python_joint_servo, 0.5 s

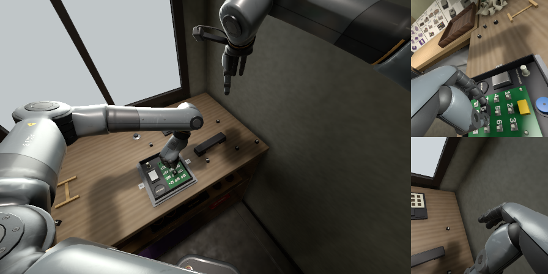R joints 98 41 -67 81 -110 84 -120, 605 36 380, 0 0 -100, 100 0 0, 96, tips 17 -13 122, 29 106 123, 6 107 125, -18 107 121. L joints 64 57 -78 104 100 -104 -142, 450 218 83, 0 0 -100, 92 -40 0, 5, tips 16 -31 124, 25 -60 126, 6 -44 68, -13 -41 60. Torso joints 689. Base. Head 11 48. Camera 127 15 642, 65 13 -75, 20 -98 0
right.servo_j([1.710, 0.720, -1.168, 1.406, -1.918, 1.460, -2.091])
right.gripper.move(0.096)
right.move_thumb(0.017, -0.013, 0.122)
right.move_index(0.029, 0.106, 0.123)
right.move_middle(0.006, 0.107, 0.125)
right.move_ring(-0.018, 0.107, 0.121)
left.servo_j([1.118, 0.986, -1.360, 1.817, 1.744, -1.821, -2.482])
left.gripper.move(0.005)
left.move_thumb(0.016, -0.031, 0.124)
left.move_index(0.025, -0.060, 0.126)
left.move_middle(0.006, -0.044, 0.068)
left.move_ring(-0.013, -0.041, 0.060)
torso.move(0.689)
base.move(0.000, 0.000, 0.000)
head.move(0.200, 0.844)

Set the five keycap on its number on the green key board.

right.servo_j([1.709, 0.719, -1.169, 1.406, -1.919, 1.459, -2.091])
left.servo_j([1.097, 0.971, -1.399, 1.819, 1.664, -1.807, -2.571])
left.gripper.move(0.000)
left.move_thumb(0.017, -0.037, 0.122)
left.move_index(0.025, -0.053, 0.124)
left.move_middle(0.006, -0.044, 0.069)
left.move_ring(-0.013, -0.041, 0.061)
